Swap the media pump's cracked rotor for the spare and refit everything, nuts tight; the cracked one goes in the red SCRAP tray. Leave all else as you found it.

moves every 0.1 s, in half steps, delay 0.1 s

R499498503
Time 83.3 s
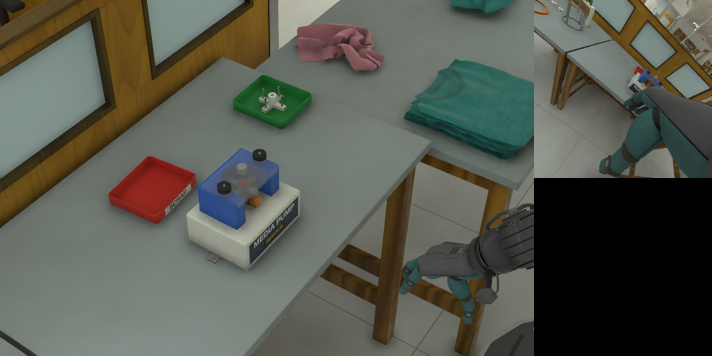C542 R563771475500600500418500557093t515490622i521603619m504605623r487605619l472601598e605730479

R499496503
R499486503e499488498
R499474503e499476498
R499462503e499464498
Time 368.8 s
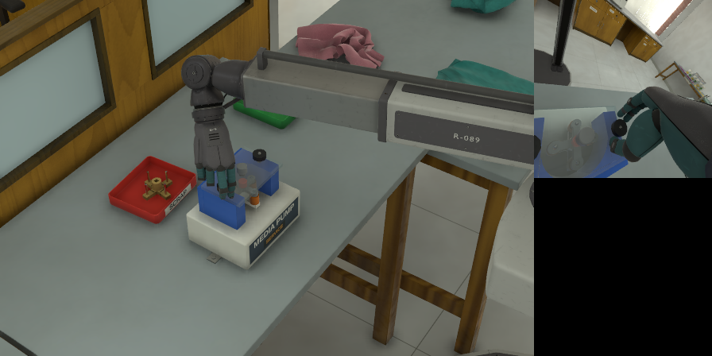C542 R471787565499600501520501402037t515522622i524573623m507573623r491531578l482532570e486736582

R501500502499478498500t500504501i500494500m500494500
Rt500504500i500495500m500496500
R499498503500498500500t500504500
Rt500507498i500495499m499496498r500500499
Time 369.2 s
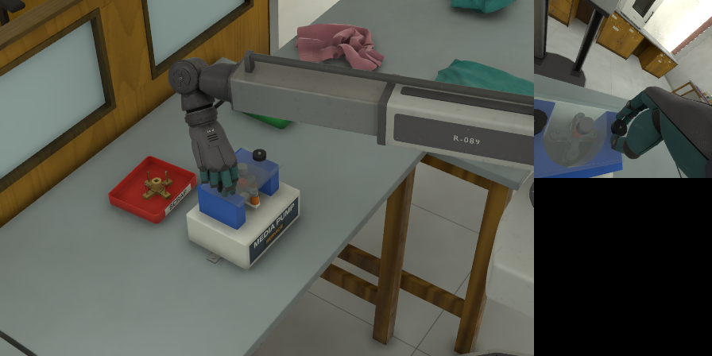C542 R471787565500600500542500409026t515526622i524566623m507566623r491531578l482532570e480736580

Rt502523491i498487496m499487494r500499496l501500497
R501500502500506500500t504533485i497481494m499482492l502499496
R501500502500544500500t503530487i497483495m499484493r500499496
R501498502500590500500t504530486i497482495m499483493r500499496l502500496
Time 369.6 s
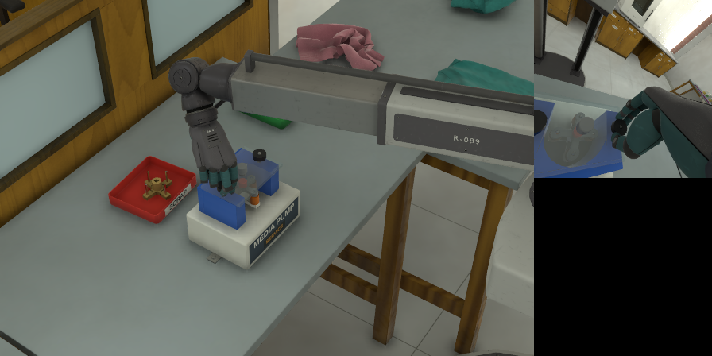C542 R471787565499600500537501407021t515528622i524564623m506564622r492531575l483532567e480736580

R501498502500610500500t503529487i497483495m499484493r500499496l501499496
R501500502498614501500t503526489i498484496m500486494r500499496l501499496
R501500502498616501500t502523491i498487496m500488495r500499496l501499496
R501498502501616502500t502519493i499489497m500490496r500499496l501500496
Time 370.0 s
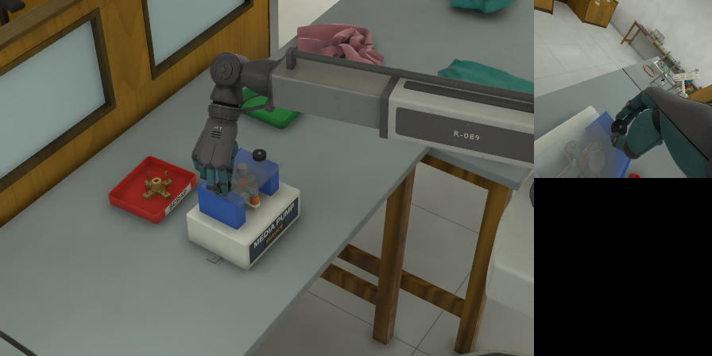C542 R471787565500600500456500410021t515528622i524564623m506565622r492529571l483530562e499736582

R501500502501614502500t502516495i498491498m500491497r500499496
R501500502501616502500t502515495i498491498m500492497r500499496l500500498
R501500502501614502500t502514495i498492498r500500496l500500498
R501500502503610501500r500500496
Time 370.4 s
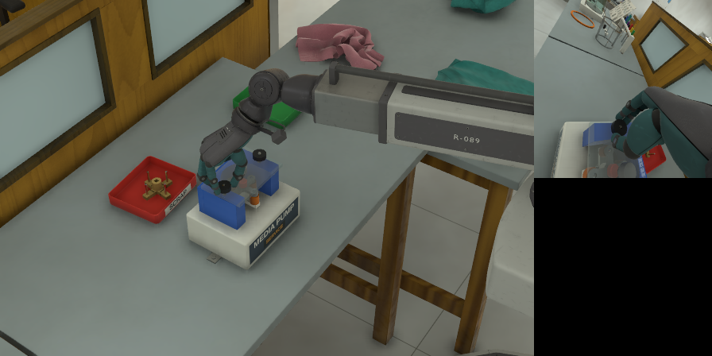C542 R471787565501600499403501476022t515528622i524565623m507565623r492528567l484530558e518736569

R501500502503608501500t502517495i498489498m499490497l500501499
R501500502503606501500t503522492i498486497m499487495r500500497
R501500502503608501500t503526490i498484496m499485494
R501500502502612499500t503524491i498485496m500486494r500501498
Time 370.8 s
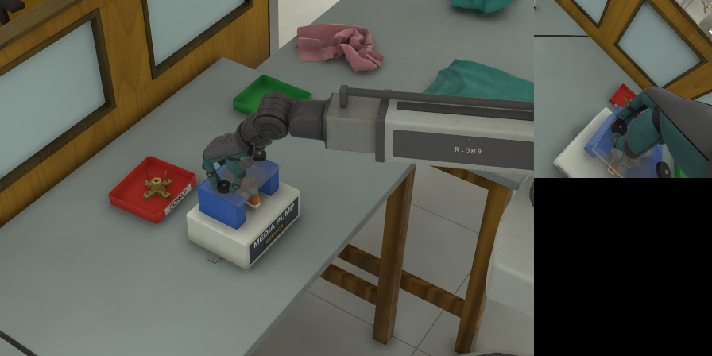C542 R471787565500600499416501554022t515528621i524565623m506565623r492528564l483531556e521735551

R499500503502614499500t502521492i498487496m500488495
R499500503502616499500t502519493i497488497m500489496
R501500502502618499500t502518494i498490498m499491497
R501500502501616497500t503517495
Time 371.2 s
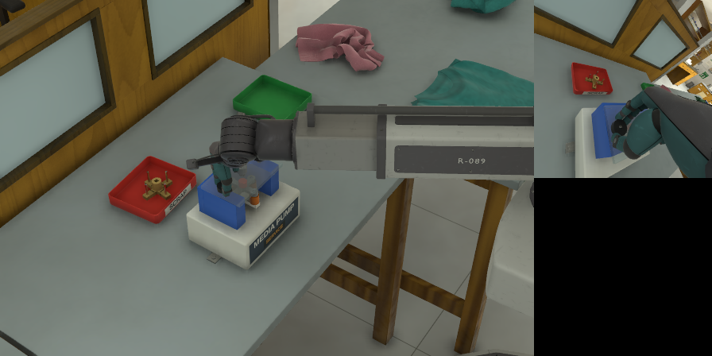C542 R471787565499600499477501597022t515528622i524564623m507565623r492529564l483531556e506736537

R499500503501614497500
R499500503501616497500t502514496i498492498m500492497
R501500502500594496500t501507498i499497499m500497499
R500500500500560496500t500501500i500501500m500501500r500499500
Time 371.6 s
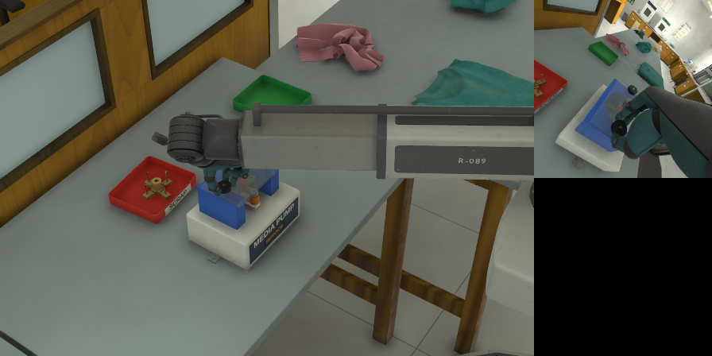C542 R471787565498600500567501574022t515527622i524564623m506565623r492529564l483531556e483736539

R499498503499530498500t500500499r500499500
Rt500499500i500501500m500501500r500500499
R501500502499502498500r500501500
Rt501499500i500502500m500501500
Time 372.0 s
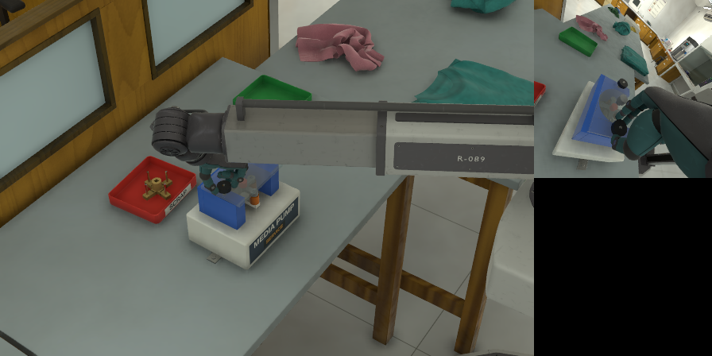C542 R471787565499600500581501559026t514525622i524566623m506567623r492528564l483531556e476736543

Rt501496500i500506500m500505500r500500501l500500501
Rt501493500i500508500m500507500r499501507l500500506
R499500503500482500500t500496500i499506500r499501506l500500509
R499500503500436500500t500499500l500501510
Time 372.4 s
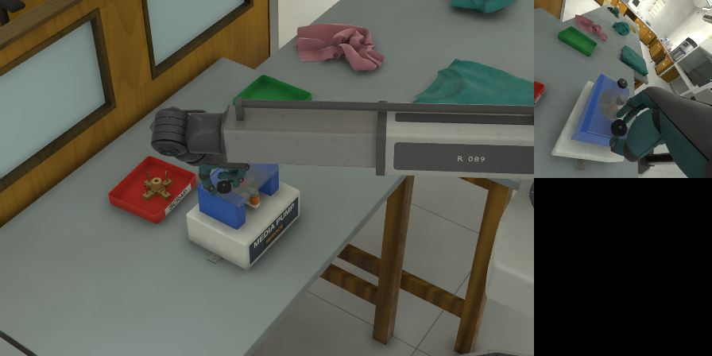C542 R471787565500600500581500559034t515522622i524571623m506571623r492529566l483531558e476736543

R501500502500400500500r500501503l499501505
R503498501500388500500t500501500r500501503l499501504
R501498502501384502500t500501500r500501503
R501500502499384503500r499501503l500501502
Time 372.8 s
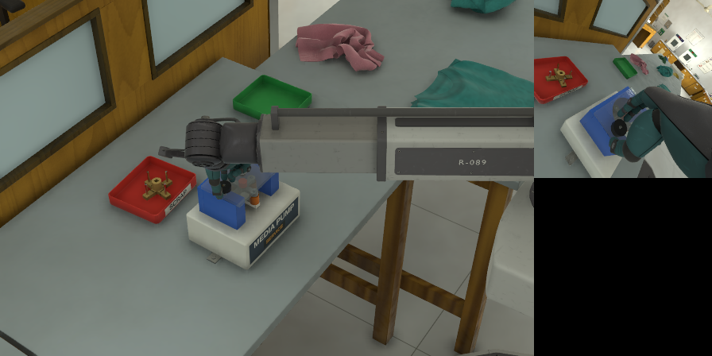C542 R471787565500600500518500598038t515521622i523574623m506574623r492531574l481532567e491736536

R501500502499384503500l501501502
R500500500499384503500r500500502
R501498502501386502500
R502498503499390503500r500500501l500500501
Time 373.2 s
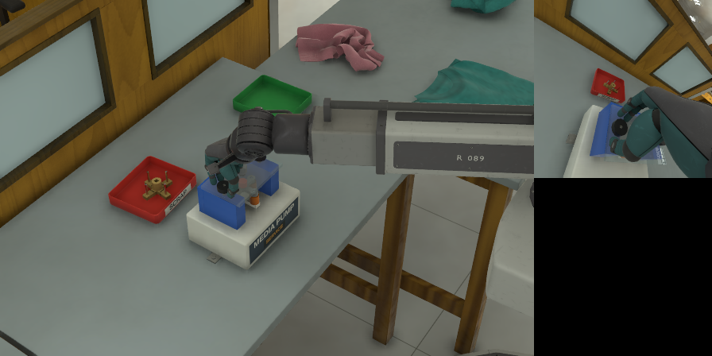C542 R471787565501600499444501583038t515521622i523574623m506574623r491532577l482533569e514736541

R502500503499394503500l500500501
R500500504499396503500l500500501
R500498504498396501500
R499498503497392502500l500500501
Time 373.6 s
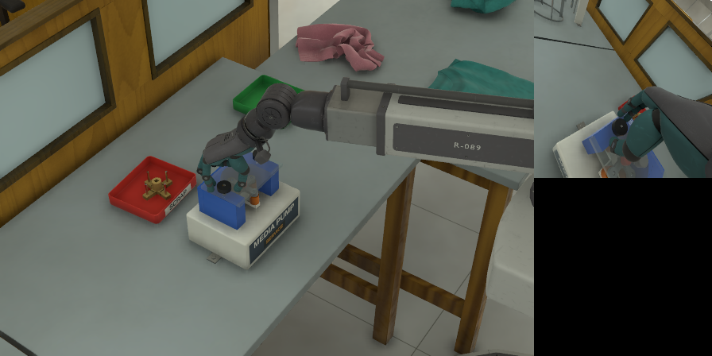C542 R471787565501600501400501506038t515521622i523574623m506574623r491532578l482533569e523736557

R499500503497388502500
R499500505498384501500
R498498504497382499500
R499498503497384499500
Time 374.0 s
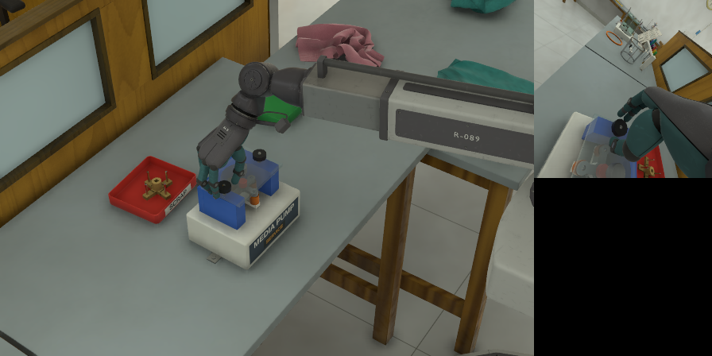C542 R471787565499600502430501428038t515521622i523574623m506574623r491532578l481532570e513736575

R500500504497386499500
R500500504498384497500
R499500503498388497500t500501500i500497500m500498500
R498498501498416497500t500505500i500493500m500494500
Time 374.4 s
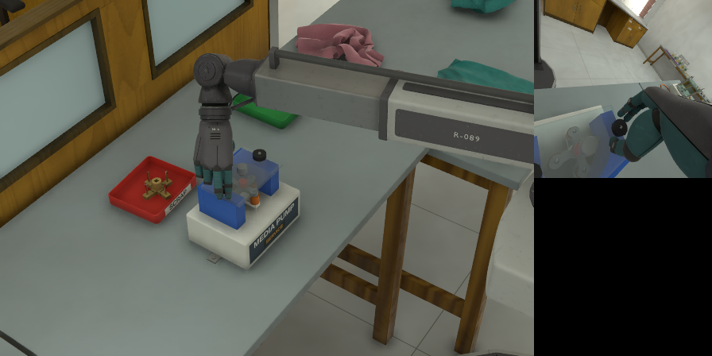C542 R471787565499600501499501400038t515521622i523574623m506574623r491532578l481532570e491736583

R499498503499450498500
R501498502499476498500t500504500i500493500m500494500
Rt500504500m500495500
Rt499500500i500498500m500499500
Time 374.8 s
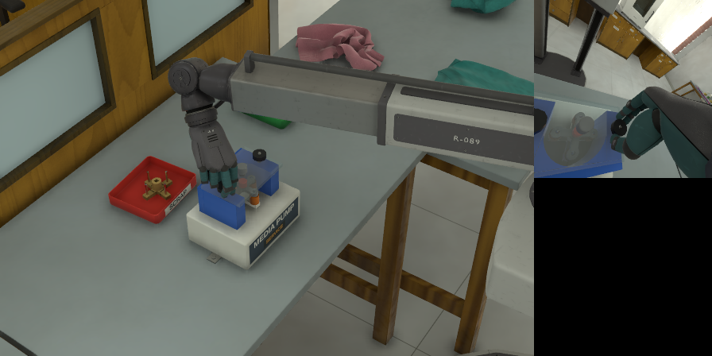C542 R471787565499600500543500410026t515525622i524566623m506567623r491532578l481532570e480736580

Rt501516495i499491498m500492497r500499498l501500499
R499500503500506500500t503530487i498483495m499485493r500499496l501499496
R499500503500544500500t504535484i498481494m499483492l502499496
R501500502500588500500t504531486i497483495m499485493r500499496l502500496
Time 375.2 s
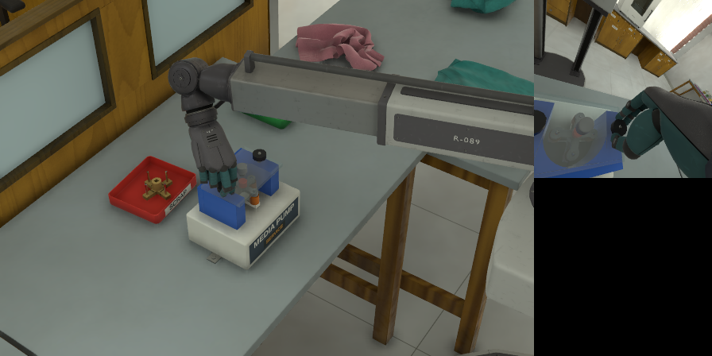C542 R471787565500600500537500407021t515528621i524564623m506564622r491531576l482532567e480736580

R501498502500610500500t504531486i496481494m500484493r500499496l502500496
R501498502501616502500t505529487i497483495m500485494r500499496l501499496
R501500502501616502500t504526490i498485496m500487495r500499496l501499496
R501500502499616503500t504522492i498487497m499489496r500499496l500499496
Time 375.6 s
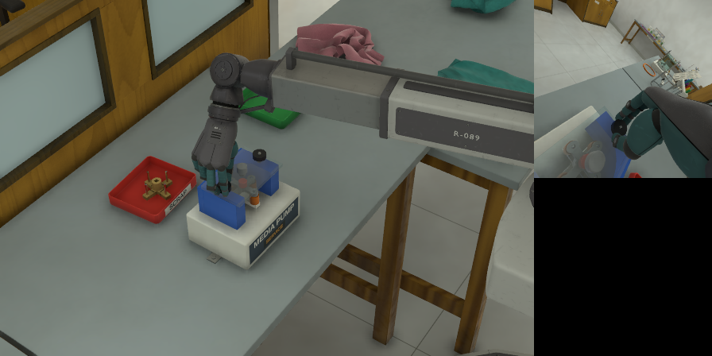C542 R471787565501600501456501410021t514528621i525563623m507565623r491530572l484531562e499736582

R501500502501614502500t504519494i497490498m499491497r500499496
R501500502501614502500t504515495i498491498m499493497r500499496l500500497
R501500502501614502500t504511497i498493498m500494498r500500496
R501500502503610501500t504508498i499495499m500496499r500500496
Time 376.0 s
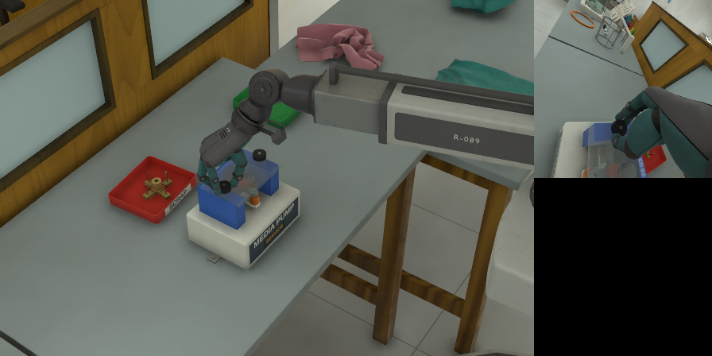C542 R471787565501600500406501466022t514528622i524564623m506565623r492529568l483530558e518736569

R501500502503608501500t504509498
R501500502503606501500t504513496i499492498m500493497r500500497
R501500502503606501500t504515496i498491498m500492497
R501500502502612499500
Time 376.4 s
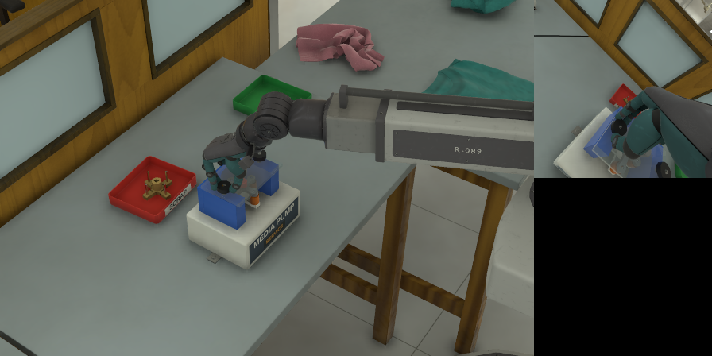C542 R471787565500600499416501555022t515528622i524565623m506565623r492529565l483531557e521736551

R501500502502614499500t503518494i498488497m500490497
R499500503503616498500t503520493i498487497m499490496
R499500503502616496500t503519493
R499500503501616497500
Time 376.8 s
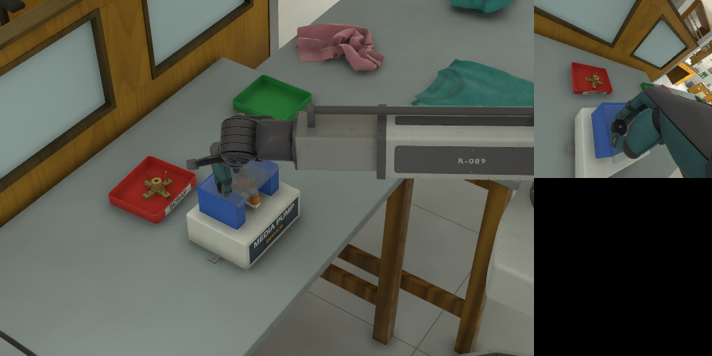C542 R471787565499600499477501597022t516528622i524564623m506565623r492528565l483531556e506736537

R501500502501616497500i498488497m500491497
R501500502501614497500t503518494i498489497m500492497
R499498503500592496500t501509498i499495499m500496499r500500499
R499498503500560496500t499500500i500501500m499500500r500500501l501500500
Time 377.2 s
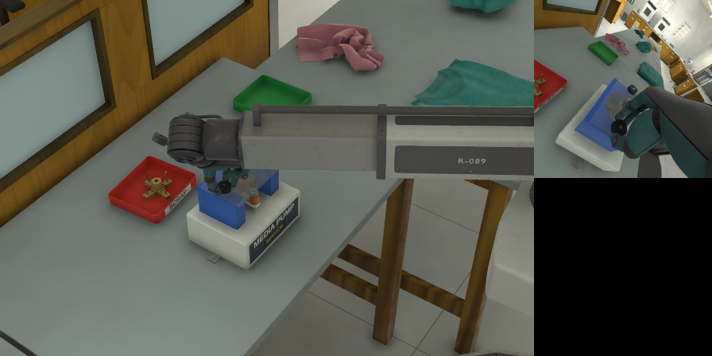C542 R471787565498600500567501574022t515528622i524564623m506565623r492528565l483531556e483736539

R499500503501530497500t500499500m500501500r499500500l500500499
R501500502499512498500i500501500r500500499l499500500
Rt501500500i500501500m500501500r500500499l500500501
Rt501499500i500502500l500500501
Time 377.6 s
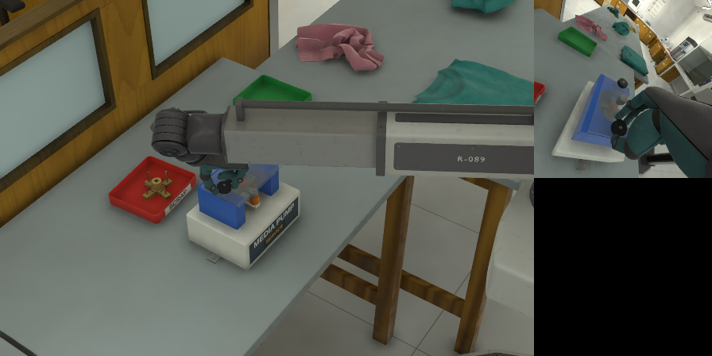C542 R471787565499600500581500559026t514526622i525566623m505566623r492528565l483531556e476736543

Rt501495500i500505500m500505500r500500501l501500502
Rt501493500i499508500m501506500r500501505l500500502
R499500503500484500500t500496500i499506500m501506500r500501506l500501507
R499500503500440500500t500499500l499501510
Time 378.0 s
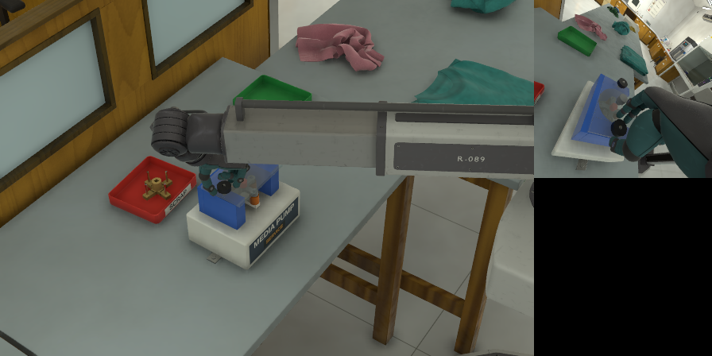C542 R471787565500600500580500560036t515520622i524572623m506571623r492529568l483531558e476736543

R501500502500402500500t500502500r499502508l499501510
R501498502500388500500r500501503l500500505
R500498500501386502500r500501503l500501504
R500498500501384502500r500501502
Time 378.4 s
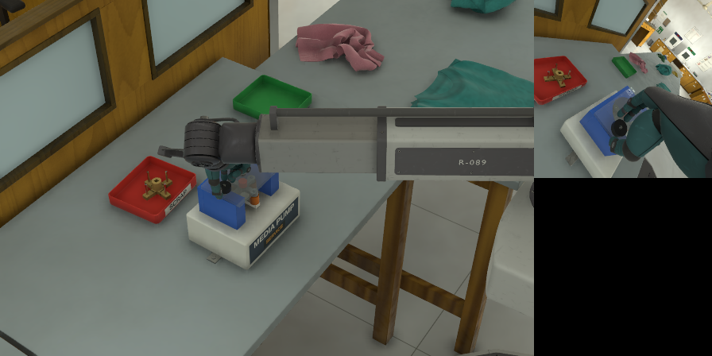C542 R471787565500600500531500595037t515521622i524574623m506574623r491530576l482531568e491736536

R501500502501384502500
R501500502498384501500l500501502
R502500503498386501500
R502498503499390503500
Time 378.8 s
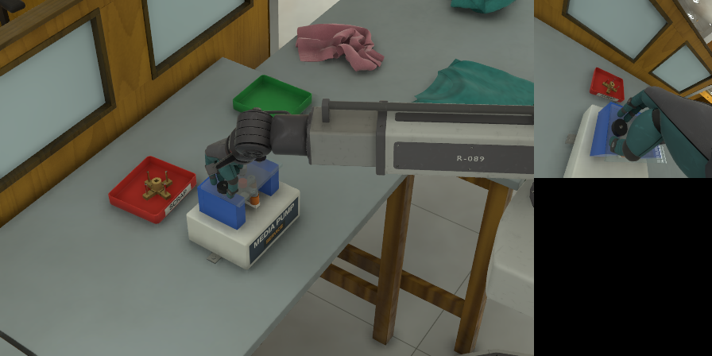C542 R471787565502600500437501578037t515522622i524574623m506574623r491531578l482532570e513736541

R502498503499394503500
R502498503498396504500
R500500504498396504500
R499500503498392501500
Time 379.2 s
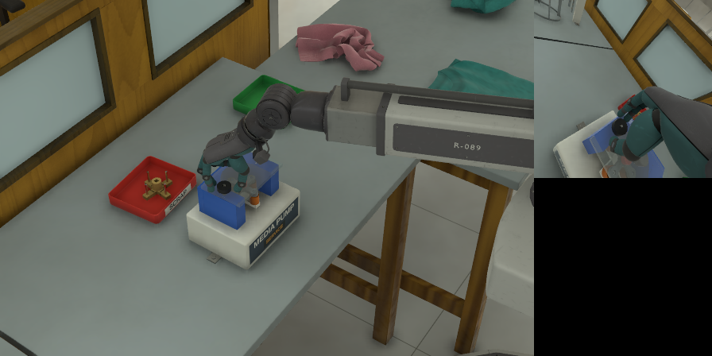C542 R471787565501600501402501518037t515522622i524574623m506574623r491532578l482532570e523735556

R498500504498386501500
R498498504497386502500
R499498503496384500500
R499500503497384499500
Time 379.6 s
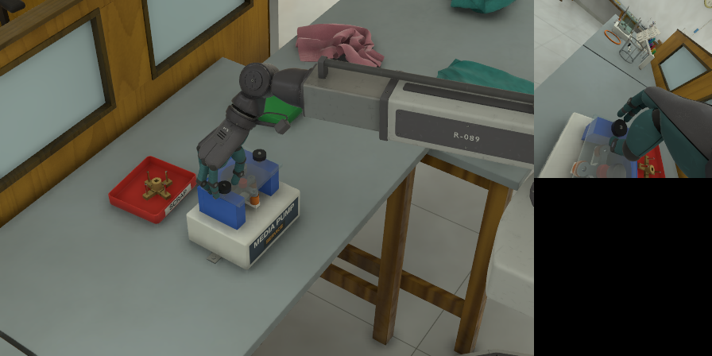C542 R471787565499600502428501430037t515522622i524574623m506574623r491532578l482532570e514736574

R500500504497384499500
R500500504499384498500
R499498503498386497500t500501500i500497500m500498500
R499498503498412497500t500505500i500494500m500495500
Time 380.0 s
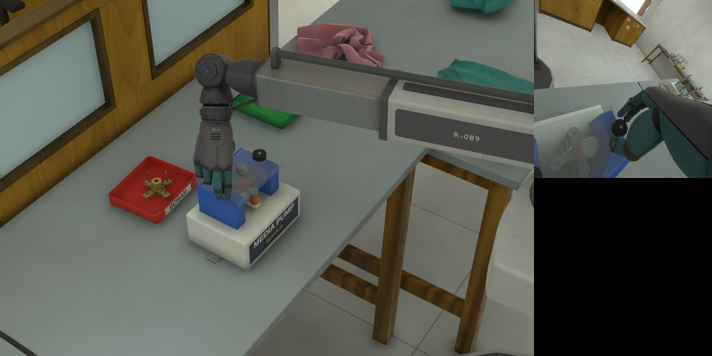C542 R471787565498600501508501400037t515522622i524574623m506574623r491532578l482532570e492736583

R499498503499448498500i500493500m500495500
R501498502499476498500t499505500i500493500m500495500
R499498503499492498500t499500500i500497500
Rt500511497i499494499m500495498r500499499l501500500
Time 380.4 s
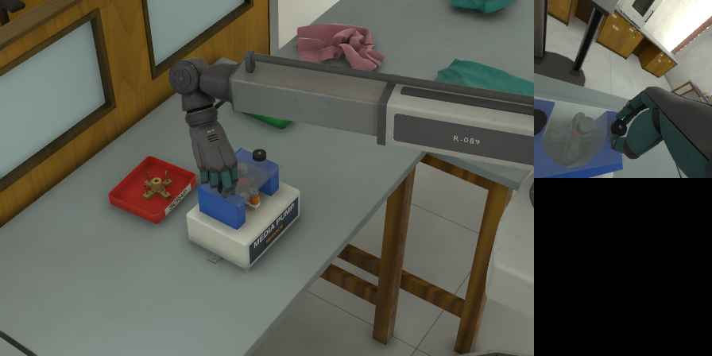C542 R471787565499600500542500409027t515526622i524566623m506568623r491532578l482533570e480736580

R501500502t503526490i498486496m500489495r500499496l501499497
Rm500489495l502499496
Rt504527489i498486496m499489496r500499496
R501498502500518500500t504526490r500499496l502500496
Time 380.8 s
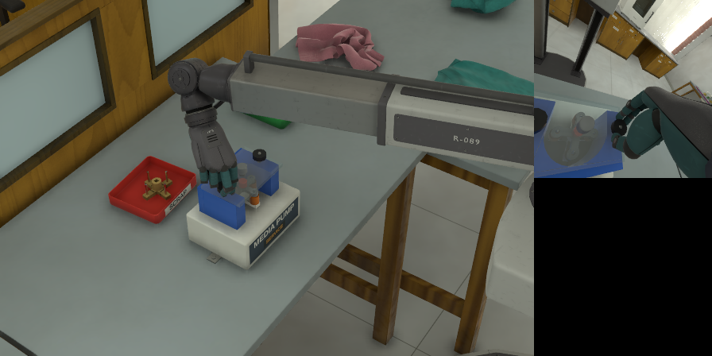C542 R471787565500600500542500409022t515528622i524565623m507565622r492531575l483532567e480736580

R501498502500562500500t504525490m499490496r500499496l501499496
R501500502500600500500t503524490i498487496m500491496r500499496l501499496
R501500502500614500500r500499496l501499496
R501498502501614502500t503526489i498486496m500490496r500499496l501500496
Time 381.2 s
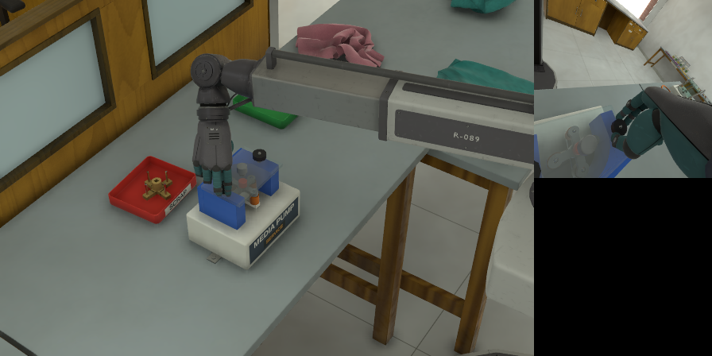C542 R471787565500600500490500400022t515529621i524565623m506565622r492529571l483530562e490736583

R500498500501616502500t503528487i498483495m500487495r500499496
R500500500501616502500t504531486i498482495r500499496l500500498
R500500500501614502500t504530486r500500496l500501498
R501498502501614502500t504529487i497484495
